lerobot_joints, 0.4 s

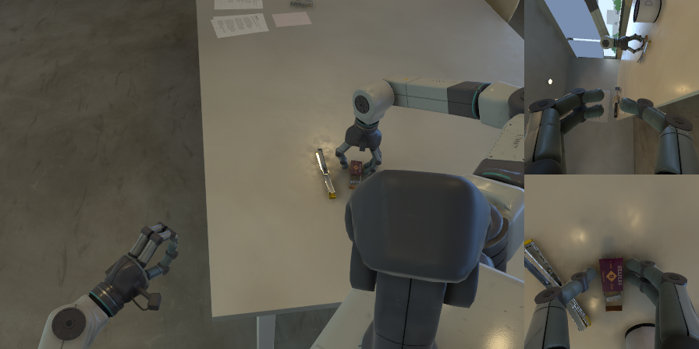R joints 80 97 -96 83 -84 65 -43, 394 -663 16, 0 0 -100, -89 -45 0, 43, tips 0 -30 145, 12 29 146, -12 30 146. L joints 50 35 -55 111 122 -33 -65, 512 -106 203, 0 -100 1, -1 -1 -100, 19, tips 0 19 130, 12 -17 131, -12 -17 131. Torso joints 199. Camera 90 169 905, 41 -53 -74, -79 -61 1
{"right_j1.pos": 80.5, "right_j2.pos": 97.5, "right_j3.pos": -95.9, "right_j4.pos": 82.8, "right_j5.pos": -84.0, "right_j6.pos": 64.8, "right_j7.pos": -43.1, "right_grip.pos": 34, "right_thumb_x.pos": 0.0, "right_thumb_y.pos": -30.5, "right_thumb_z.pos": 145.3, "right_index_x.pos": 11.5, "right_index_y.pos": 28.6, "right_index_z.pos": 146.3, "right_middle_x.pos": -11.5, "right_middle_y.pos": 29.6, "right_middle_z.pos": 146.3, "left_j1.pos": 50.1, "left_j2.pos": 34.9, "left_j3.pos": -54.8, "left_j4.pos": 111.3, "left_j5.pos": 122.3, "left_j6.pos": -33.4, "left_j7.pos": -65.4, "left_grip.pos": 15, "left_thumb_x.pos": 0.0, "left_thumb_y.pos": 18.6, "left_thumb_z.pos": 129.7, "left_index_x.pos": 11.5, "left_index_y.pos": -17.3, "left_index_z.pos": 130.8, "left_middle_x.pos": -11.5, "left_middle_y.pos": -17.3, "left_middle_z.pos": 130.9, "t1.pos": 199.3}

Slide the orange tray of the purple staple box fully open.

{"right_j1.pos": 80.7, "right_j2.pos": 98.1, "right_j3.pos": -95.4, "right_j4.pos": 83.4, "right_j5.pos": -83.9, "right_j6.pos": 65.1, "right_j7.pos": -43.6, "right_grip.pos": 24, "right_thumb_x.pos": 0.0, "right_thumb_y.pos": -23.3, "right_thumb_z.pos": 143.3, "right_index_x.pos": 11.5, "right_index_y.pos": 23.3, "right_index_z.pos": 145.3, "right_middle_x.pos": -11.5, "right_middle_y.pos": 24.9, "right_middle_z.pos": 145.4, "left_j1.pos": 50.1, "left_j2.pos": 34.9, "left_j3.pos": -54.8, "left_j4.pos": 111.3, "left_j5.pos": 122.3, "left_j6.pos": -33.4, "left_j7.pos": -65.3, "left_grip.pos": 15, "left_thumb_x.pos": 0.0, "left_thumb_y.pos": 18.5, "left_thumb_z.pos": 129.7, "left_index_x.pos": 11.5, "left_index_y.pos": -17.0, "left_index_z.pos": 130.9, "left_middle_x.pos": -11.5, "left_middle_y.pos": -16.9, "left_middle_z.pos": 130.8, "t1.pos": 199.2}
